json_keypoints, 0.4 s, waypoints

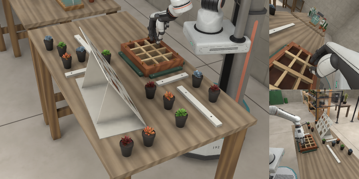R 421 215 76, 7 -5 -100, 33 -94 7, 16, tips 21 47 176, 33 84 178, 8 85 178, -14 61 80, -31 59 73. Base. Camera 750 1746 914, -11 -79 -60, -99 13 1
{"arm": {"points": [413.5, 220.7, 195.9, 415.5, 231.6, 75.0, 427.2, 197.6, 77.5], "thumb": [20.5, 46.8, 176.4], "index": [33.2, 83.5, 177.9], "middle": [8.2, 84.7, 177.7], "ring": [-13.9, 60.6, 80.1], "little": [-31.1, 58.8, 72.7]}, "base": [0.0, 0.0, 0.000]}

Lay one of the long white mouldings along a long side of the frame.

{"arm": {"points": [402.6, 282.9, 234.9, 390.7, 309.6, 113.1, 429.2, 249.3, 117.2], "thumb": [20.8, 29.6, 176.5], "index": [33.2, 102.4, 177.9], "middle": [9.2, 102.7, 177.6], "ring": [-13.8, 58.4, 89.6], "little": [-30.1, 55.9, 79.9]}}
